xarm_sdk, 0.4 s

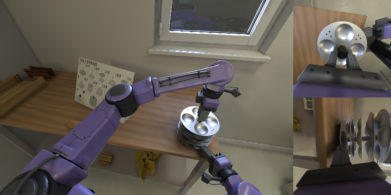R 492 -74 851, 72 61 -32, 24 21 95, 4. L 559 -17 992, 0 0 -100, -98 -22 0, 30. Base. Head 27 41. Camera 125 38 1415, 67 34 -66, 45 -89 0
right.set_servo_cartesian([492.0, -73.9, 851.4, 108.6, 0.0, 130.3])
right.set_gripper_position(35)
left.set_servo_cartesian([558.9, -16.6, 991.5, 180.0, 0.0, -77.3])
left.set_gripper_position(274)
base.move(0.0, 0.0, 0.0)
head.move(26.9, 41.4)

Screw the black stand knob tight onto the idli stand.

right.set_servo_cartesian([491.9, -73.8, 850.9, 109.0, 0.1, 130.2])
right.set_gripper_position(2)
left.set_servo_cartesian([558.6, -15.8, 991.4, 180.0, 0.0, -77.6])
left.set_gripper_position(374)
